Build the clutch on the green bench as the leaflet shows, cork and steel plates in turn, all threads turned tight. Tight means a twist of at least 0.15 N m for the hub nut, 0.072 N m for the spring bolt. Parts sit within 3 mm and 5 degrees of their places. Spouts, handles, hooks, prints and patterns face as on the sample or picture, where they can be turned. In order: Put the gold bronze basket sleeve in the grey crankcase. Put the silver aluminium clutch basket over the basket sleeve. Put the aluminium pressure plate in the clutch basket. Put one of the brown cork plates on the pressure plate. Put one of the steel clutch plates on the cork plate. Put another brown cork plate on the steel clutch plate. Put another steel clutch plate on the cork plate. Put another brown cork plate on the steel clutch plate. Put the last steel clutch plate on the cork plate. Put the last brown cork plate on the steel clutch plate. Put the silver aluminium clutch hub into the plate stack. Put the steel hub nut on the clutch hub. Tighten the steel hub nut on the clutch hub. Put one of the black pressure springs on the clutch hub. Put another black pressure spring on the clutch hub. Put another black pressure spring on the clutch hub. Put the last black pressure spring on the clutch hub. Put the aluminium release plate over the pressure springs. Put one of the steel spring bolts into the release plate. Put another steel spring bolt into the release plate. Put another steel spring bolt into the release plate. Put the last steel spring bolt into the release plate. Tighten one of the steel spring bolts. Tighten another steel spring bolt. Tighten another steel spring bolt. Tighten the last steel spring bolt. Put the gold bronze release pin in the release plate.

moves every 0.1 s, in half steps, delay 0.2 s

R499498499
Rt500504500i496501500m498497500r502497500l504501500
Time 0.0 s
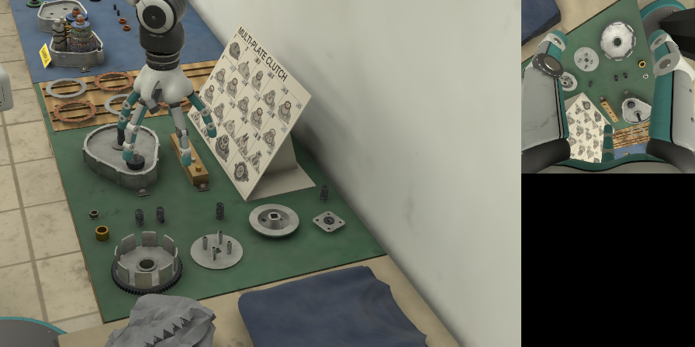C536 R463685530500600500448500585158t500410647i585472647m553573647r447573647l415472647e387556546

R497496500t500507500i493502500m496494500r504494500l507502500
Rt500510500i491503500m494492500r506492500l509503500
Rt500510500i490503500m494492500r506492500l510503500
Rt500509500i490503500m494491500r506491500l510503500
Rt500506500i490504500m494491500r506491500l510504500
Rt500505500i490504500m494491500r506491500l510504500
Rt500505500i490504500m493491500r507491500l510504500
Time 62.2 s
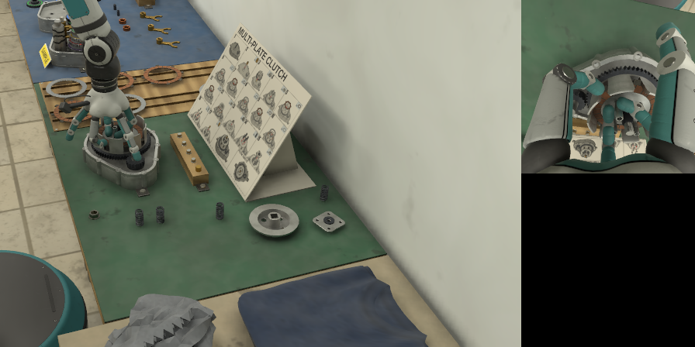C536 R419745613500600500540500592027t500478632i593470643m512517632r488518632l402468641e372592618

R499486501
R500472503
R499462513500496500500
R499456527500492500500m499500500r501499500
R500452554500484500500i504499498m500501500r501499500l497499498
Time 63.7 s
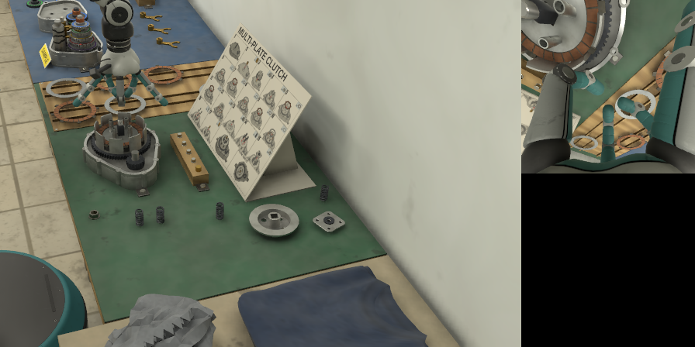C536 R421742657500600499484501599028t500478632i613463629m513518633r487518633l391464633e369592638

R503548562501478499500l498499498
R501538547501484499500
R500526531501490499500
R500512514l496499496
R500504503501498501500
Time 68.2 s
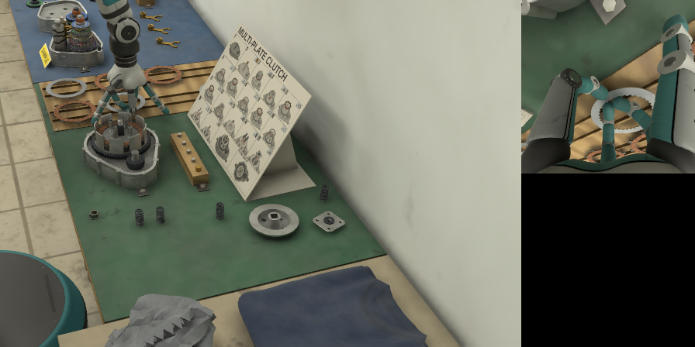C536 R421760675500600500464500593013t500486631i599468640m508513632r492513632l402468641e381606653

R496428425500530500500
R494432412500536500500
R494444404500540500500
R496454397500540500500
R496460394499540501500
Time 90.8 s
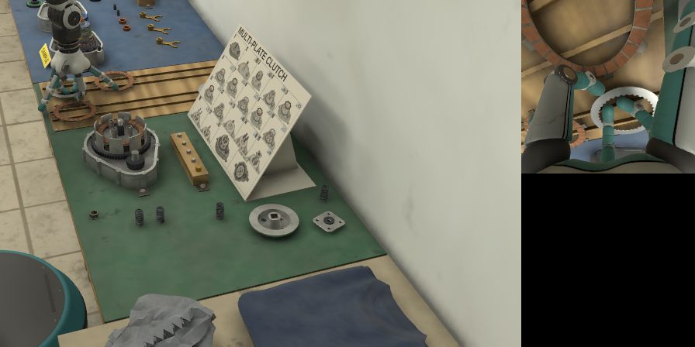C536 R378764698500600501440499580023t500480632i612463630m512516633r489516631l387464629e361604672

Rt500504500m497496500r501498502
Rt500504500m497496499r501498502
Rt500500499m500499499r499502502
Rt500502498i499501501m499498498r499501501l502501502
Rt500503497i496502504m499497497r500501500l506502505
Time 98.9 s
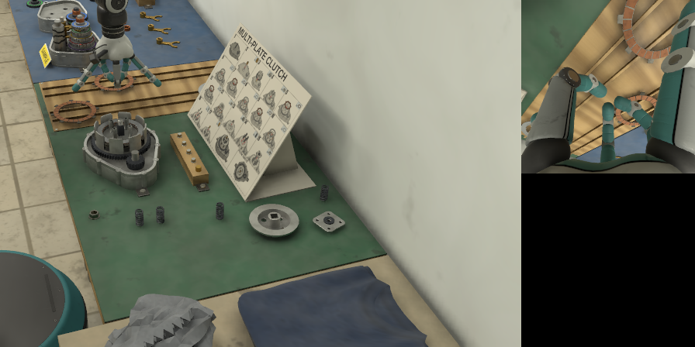C536 R411748691500600499474501597018t500483633i612464630m510514633r490514632l389464631e369598656

R493522558503488500500l499500499
R494516540503492500500
R497506520
hold
Rl498499498
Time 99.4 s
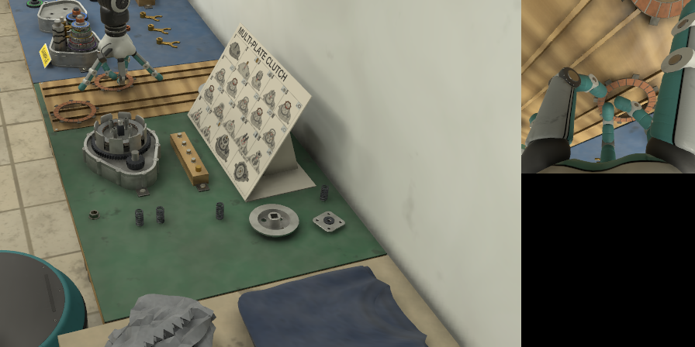C536 R409755708500600499463501593018t500483633i612464630m510514633r490514632l388464630e371606668

R500498497
hold
Rl499500499
R497502497t500496500m502502500r498503500
R493510499t500493500m504505500r496506500
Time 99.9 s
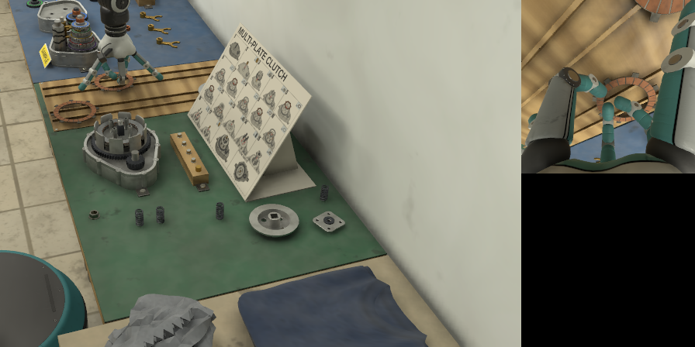C536 R409755708500600500463500593018t500483633i612464630m510514633r490514632l387463629e371607668

R493520499t500492500m505506500r495507500
R496526499501500499500
R499524499
R497518497l498499498
R497514497
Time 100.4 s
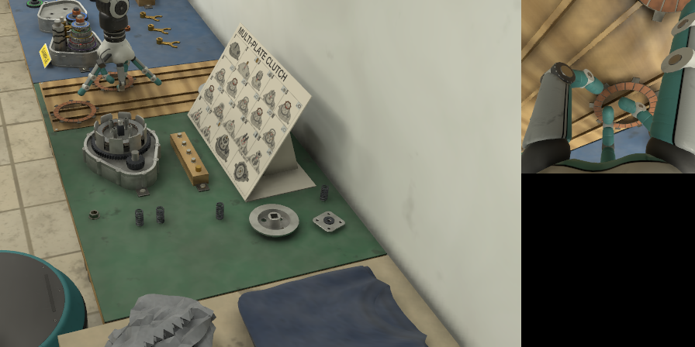C536 R408760708500600500463500593033t500475633i612464630m514520633r485520632l389464631e372609670

R499512499
R501508499
Ri501500499
hold
R497498497i502499498
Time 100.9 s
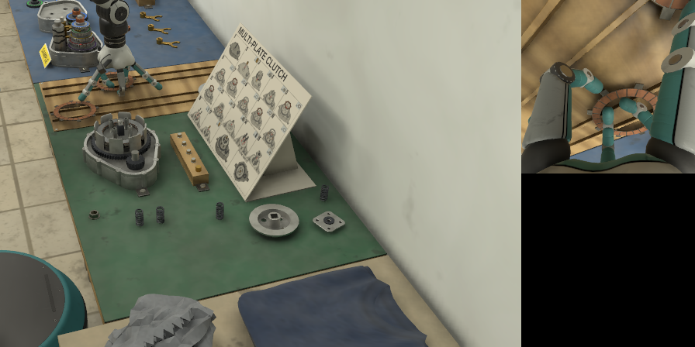C536 R408763708500600500463500593035t500475633i612464630m515520633r485521632l387463629e373612672

hold
Ri502499498
Ri502500498
R499498496i502500498
hold
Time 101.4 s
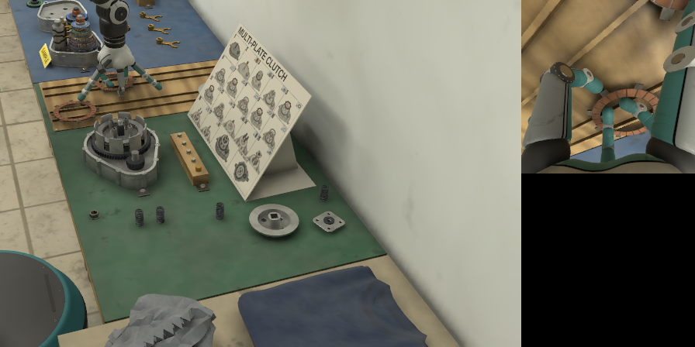C536 R408763708500600500463500593035t500475633i613463629m515520633r485521632l387463629e373612672

Ri501499499
Ri501499499
hold
Ri501499498
Ri501499498
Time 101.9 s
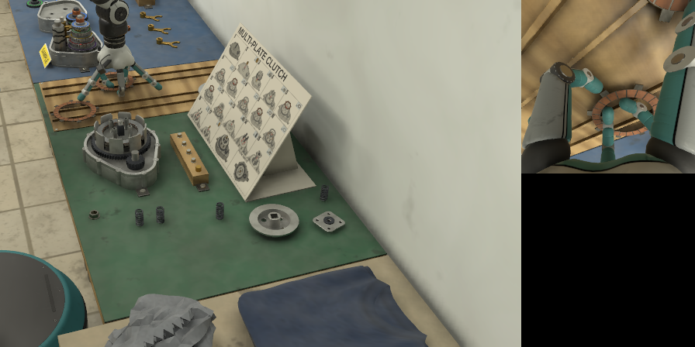C536 R408763708500600500463500593035t500475633i613463629m515520633r485521632l387463629e373612672

Rt500502500i499500500m499499500r501499500
Rt500505500m497496500r503496500
Rt500505500
Rt500505500m497496500r503496500
Rt500505500m497496500r503496500
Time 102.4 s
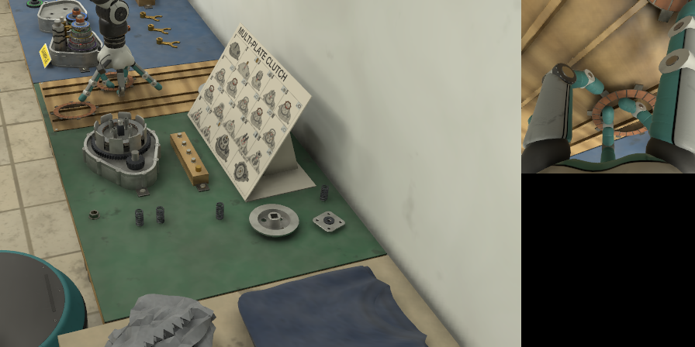C536 R408763708500600500463500593030t500478633i610464632m513518633r486519633l387463629e373612672

Rt500500499m499500500r503496500
Rr503496500
Rt500502499i503499497m499498499r500499499l501500500
Rt500506498i501500499m498496498r500499498l503501503
Ri498501502l506502505
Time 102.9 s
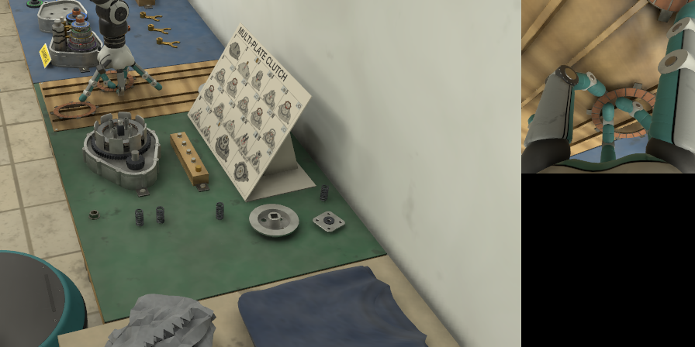C536 R408763708500600500463500593022t500480633i609464633m511516633r490514633l387463629e373612672

Ri496502503r501498498l506502505
Ri496501503l506502505
Rt500504497i496501503r500497498l506502505
Ri494502504l506502504
Rl503501502
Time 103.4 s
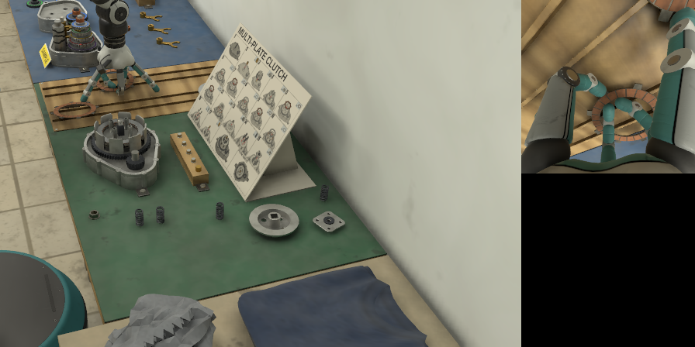C536 R408763708500600500463500593021t500482633i605466636m510516633r490516632l395466636e373612672

hold
Ri494502504r500497499l503501502
R500492497
R499482496i495501503
R500478492500502500500
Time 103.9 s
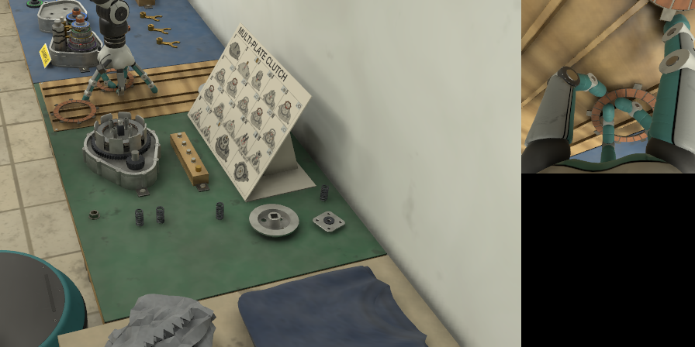C536 R408763708500600500463500593021t500482633i600468640m510516633r490515632l400467640e373612672

R501478484
R503476472500504500500i498501501m500496498
R501474456500508500500
R504464436500514500500
R507456419500518500500
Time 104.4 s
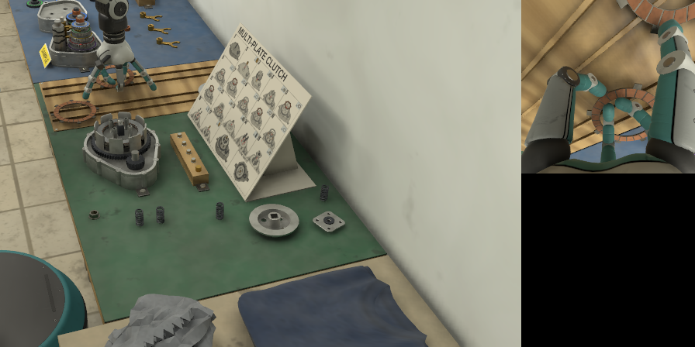C536 R409759705500600500465500594021t500482633i595469642m510516633r490515632l402468641e372608668

R509452407500520500500
R507454402500524500500
R509458401500526500500
R510462400500526500500
R510468397500528500500i499500500r499497499
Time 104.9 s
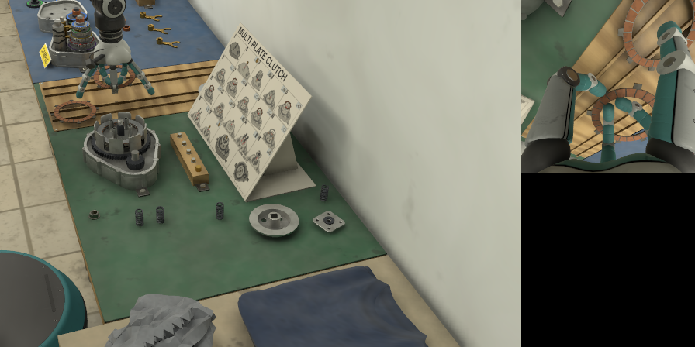C536 R411747681500600500484500599021t500482633i594470643m510516633r490515632l402468641e369597654

R509470395499528501500
R509472395497528500500
R509472395497528500500
R509472395500528500500
R510474394500526500500
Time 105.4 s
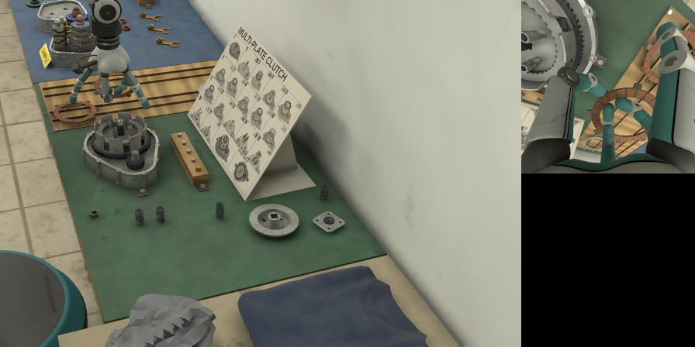C536 R414739654500600500510500600021t500482633i593470643m510516633r490515632l402468641e364589637

R510480394497524500500
R509486395497524500500
R509494404497520500500
R509500415500516500500
R506504432500510500500
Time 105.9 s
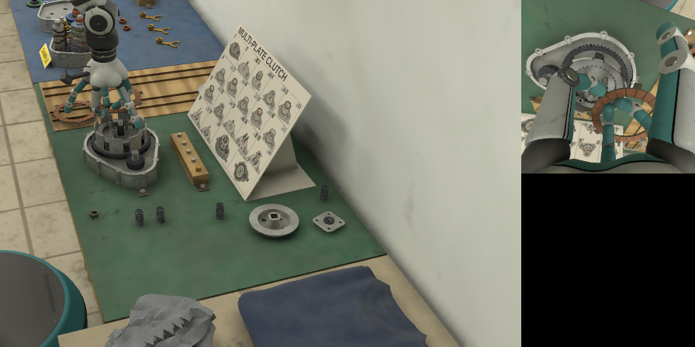C536 R417733626500600501533499594021t500482633i593470643m510516633r490515632l402468641e360586625

R504504451497506500500m501495498r498497500
R503502475497504500500
hold
hold
hold
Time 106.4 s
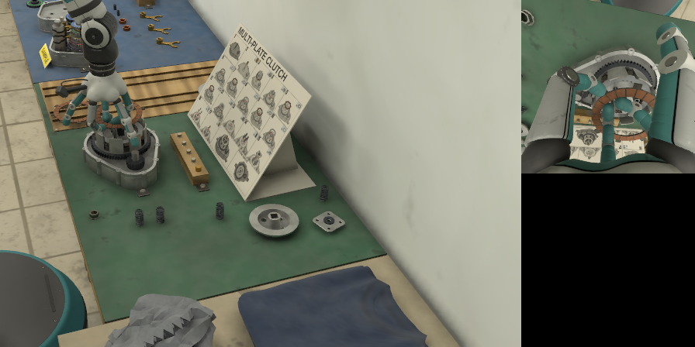C536 R418734613500600500540500592021t500481633i593470643m510515633r489515633l402468641e362587619

hold
hold
hold
R499498501
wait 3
R500512500
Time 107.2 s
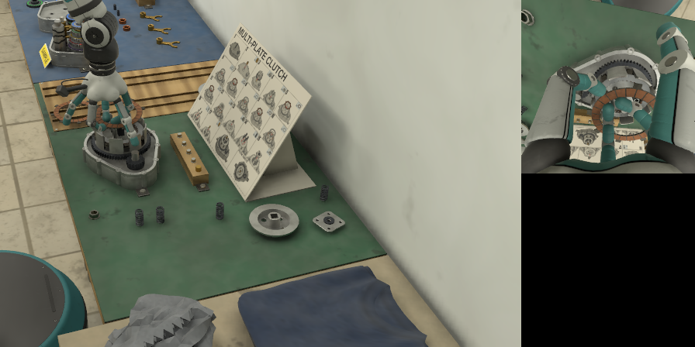C536 R418734613500600500540500592021t500481633i593470643m510515633r489515633l402468641e362587619

R503524500501498499500
R503528500
R500526500
R497524500
R499520499
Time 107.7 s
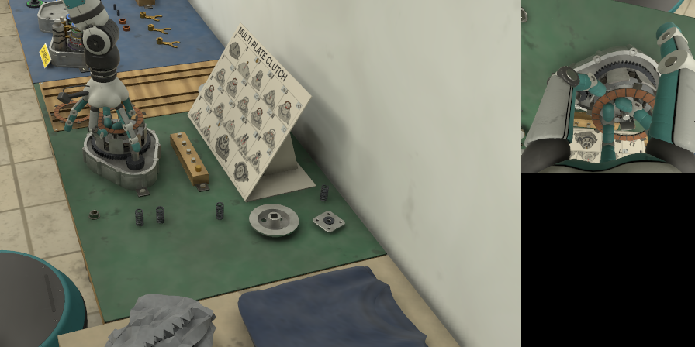C536 R419739613500600500539500592021t500481633i593470643m510515633r489515633l402468641e366589619

R499518499
R499516499
R499510499
hold
hold
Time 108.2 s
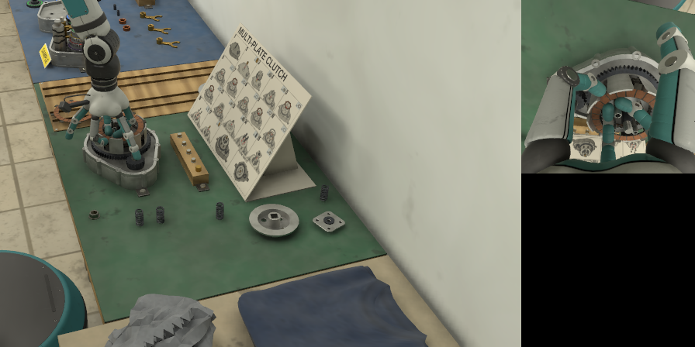C536 R419745613500600500539500592021t500481633i593470643m510515633r489515633l402468641e371592618

Rt500504497m501497499
Rt500501499m500499500r499499500
Rt500499500m500501500r500501500
Rm501501500r499501500
Rt500499500
Rt500498500m501501500r499501500
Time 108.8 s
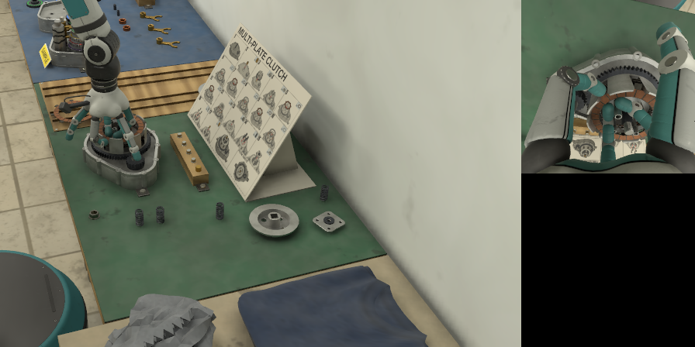C536 R419745613500600500539500592021t500481633i593470643m510515633r489515633l402468641e371592618

Rt500496500m502503500r498503500
Rt500496500m503503500r497503500
Rt500498500m503503500r497503500
Rm502503500r498503500
R499500501
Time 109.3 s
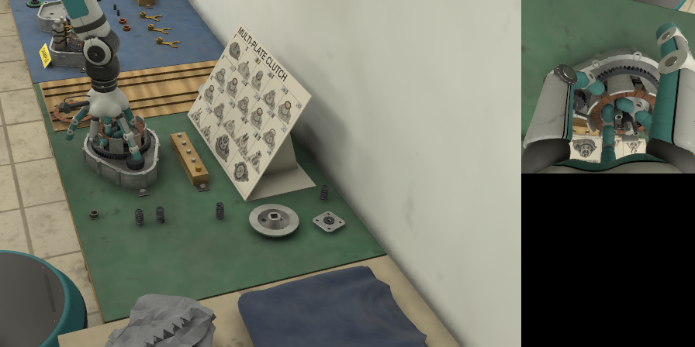C536 R419745613500600500539499592027t500477633i593470643m512517633r488517633l402468641e371592618

hold
hold
R499484501
R500468503499502501500r500502501
R504458513499506501500i501500499m500501501l499500499
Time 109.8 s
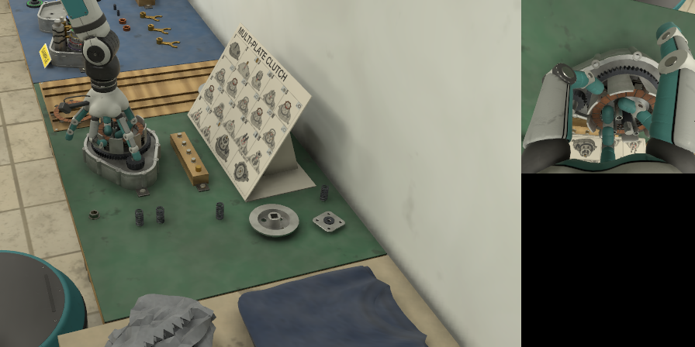C536 R419745613501600501539499592030t500477633i593470643m514519632r486519632l402468641e371592618

R513454527500512500500i510497494m499499500r501499500l492498494
R525452551500526500500t500501500i514495491m499498500r501498500l489497492
R535456572500538500500i514495491l488496491
R541468586500546500500t500501499i509497493l491497493
R542484593500550500500i507498494
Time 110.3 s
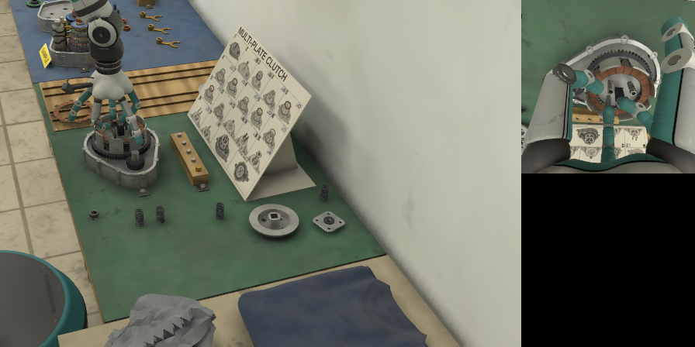C536 R422734620500600500549500587031t500477633i601467638m513519633r487519633l397467637e364588622

R540500596503554500500l498499498
R538510598503558500500
R535516598503560500500l499500499
R535518598501562499500
R537518596501564499500l498500498
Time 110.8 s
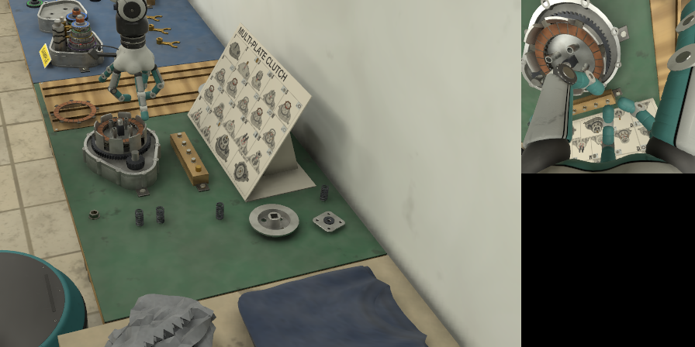C536 R433731645500600499583500555029t500478632i612464630m513518632r487518633l389464631e368591632

R537516596501564499500
R537516596501564499500l497499497
R537516596503564500500
R537518596503566500500
R537518596501564499500
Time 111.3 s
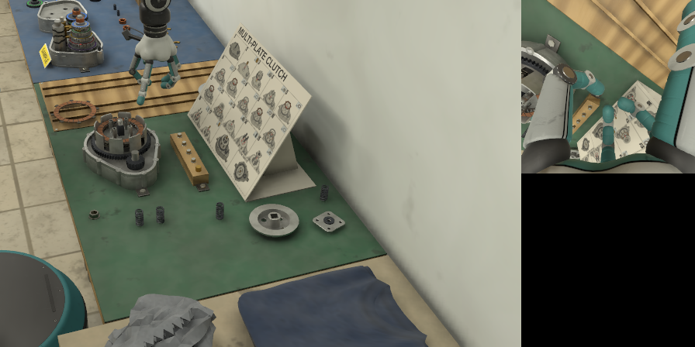C536 R442736669500600499600500506028t500478632i612464630m513518632r487518633l389464631e378600645

R541520595501562499500
R545522591501562499500
R552526583501560499500
R559530579501556499500
R564534572501552499500
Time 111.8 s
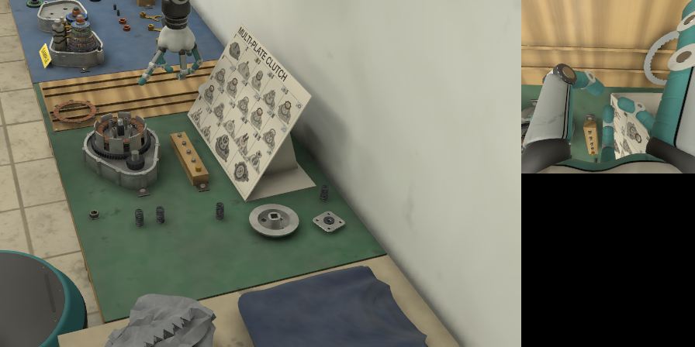C536 R454742698500600499583500444028t500478632i612464630m513518632r487518633l388464630e386614658

R565536568501548499500
R559532559501540499500
R552528550503532497500
R541520538503524497500
R530514530501516499500
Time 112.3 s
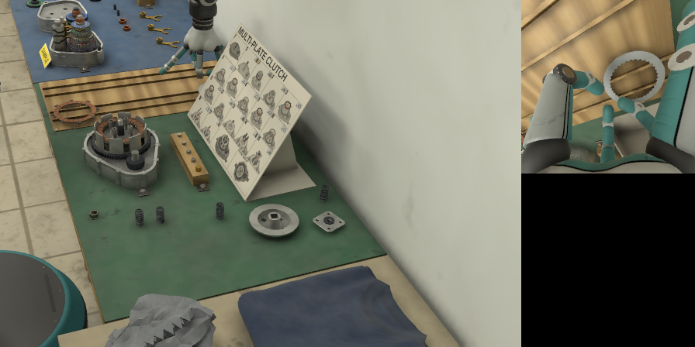C536 R470751718499600499549499413028t500478632i612464630m513518632r487518633l388464630e396639669

R516506516501508499500
R506502503
hold
hold
hold
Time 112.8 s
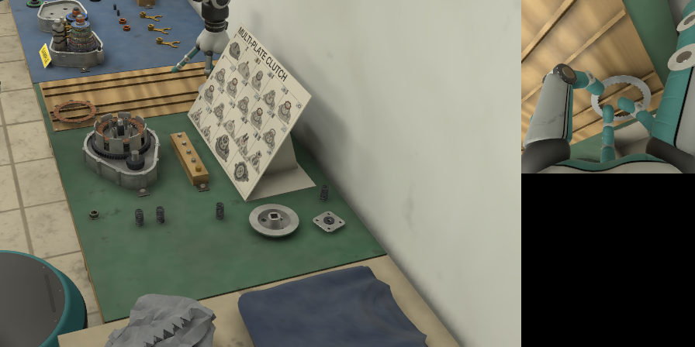C536 R477755725500600500537500407028t500478632i612464630m513518632r487518633l388464630e398654672

hold
hold
R496496496
hold
hold
R500498497
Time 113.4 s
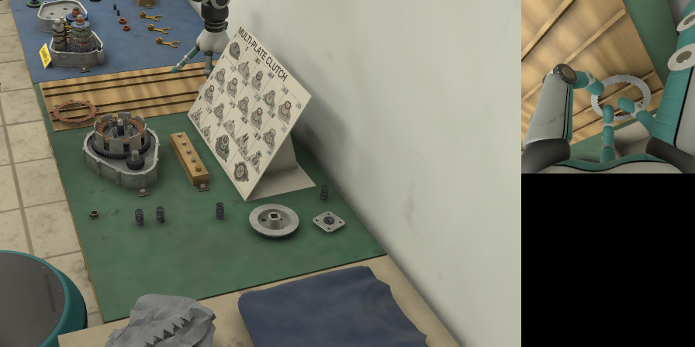C536 R477755725500600500537500407028t500478632i612464630m513518632r487518633l388464630e398654672

hold
R496504499500496500500
R487516501500488500500
R486528500500486500500
R492532500
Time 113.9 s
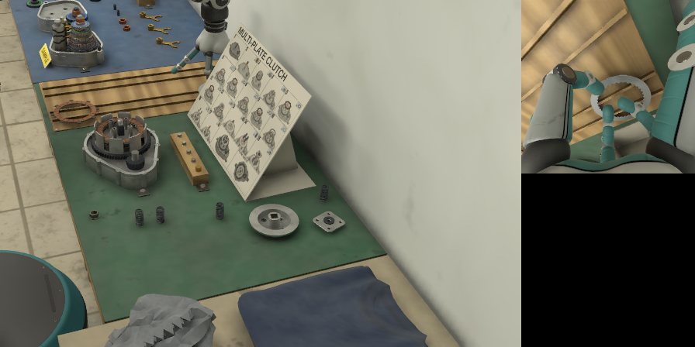C536 R477756725500600500539500408028t500478632i612464630m513518632r487518633l388464630e398654672

R497528497501496501500
R499520499
R499514496500500500500
hold
hold
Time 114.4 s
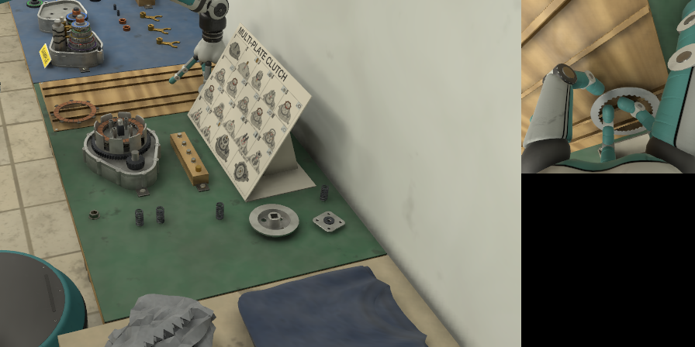C536 R475764725500600500545500410028t500478632i612464630m513518632r487518632l388464630e399658672

hold
R499502499
R496504499
hold
R497502497
Rr499501502
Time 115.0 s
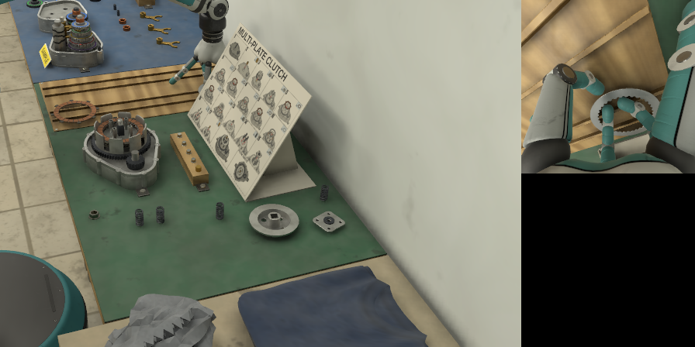C536 R475764725500600500544500410028t500478632i612464630m513518632r487517632l388464630e399659673

hold
Rt500501500m499499500r500500501l499499499
Rt500505500m497496500r502497501
hold
Rt500505500m497496500r502497501l499500499
Rt500504500m497496500r503497500
Rt500504500m497496500r503497500
Rt500499500m499498500r501499500
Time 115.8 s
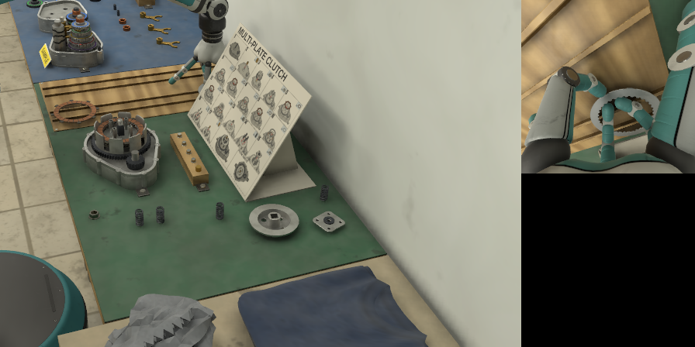C536 R475764725500600500544500410019t500483632i612464630m510514633r490514632l388463630e399659673

Rt500501498i499500501m500499498r500500499l499500499
Rt500503497i495502504m499498497r500499498l502501502
Ri494502505r500499499l505501504
Ri494502505m499498499l506502505
Ri494502505l506502504
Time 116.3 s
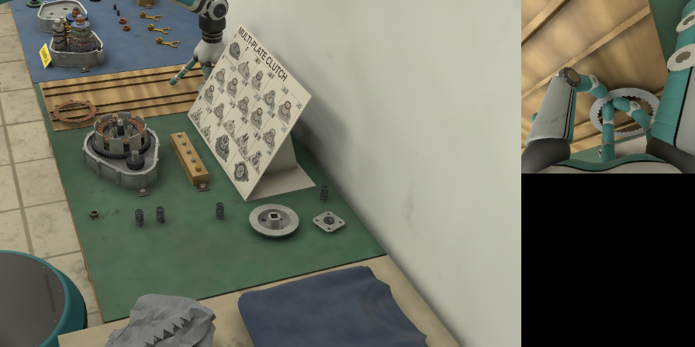C536 R475764725500600500544500410015t500484632i611464630m509513632r491512631l390464632e399659673

Ri494502505l506502504
Ri494502504r500498500l506502504
R497492497i494502504m500498499l506502504
R497484497i494502504l506502504
R493478493500502500500i494502504m499498499r501499499l507502504
